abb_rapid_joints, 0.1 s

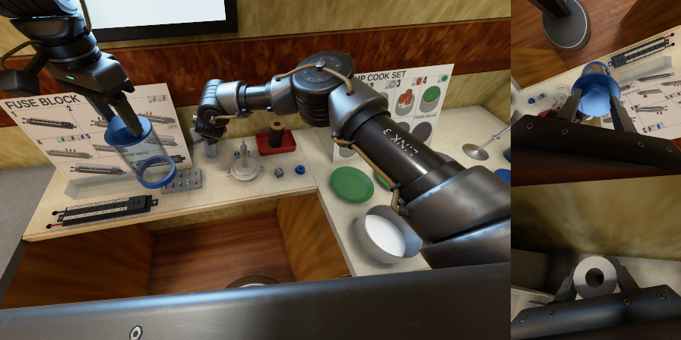R joints 91 -12 -112 67 -47 -22 -37, 653 133 83, 57 26 -78, 41 -91 0, 56. L joints 141 31 -117 119 -71 38 146, 436 226 337, 0 0 -100, 47 88 0, 51. Torso joints 787. Base. Head -5 54. Camera 123 -6 593, 58 -5 -81, -8 -100 0
T_ROB_R: MoveAbsJ [91.3,-11.8,-111.8,66.5,-47.5,-22.4,-36.8], vmax, fine, tool0;
T_ROB_R: g_MoveTo 55.8;
T_ROB_L: MoveAbsJ [141.0,30.9,-116.8,118.9,-71.1,38.2,145.8], vmax, fine, tool0;
T_ROB_L: g_MoveTo 50.5;
Set_torso [787.2];
Set_base [0.0,0.0,0.0];
Set_head [-4.6,54.3];

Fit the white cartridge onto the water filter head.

T_ROB_R: MoveAbsJ [92.5,-11.6,-110.9,67.4,-48.7,-22.0,-36.2], vmax, fine, tool0;
T_ROB_R: g_MoveTo 49.8;
T_ROB_L: MoveAbsJ [141.1,30.9,-116.7,119.0,-71.1,38.3,145.9], vmax, fine, tool0;
T_ROB_L: g_MoveTo 39.0;
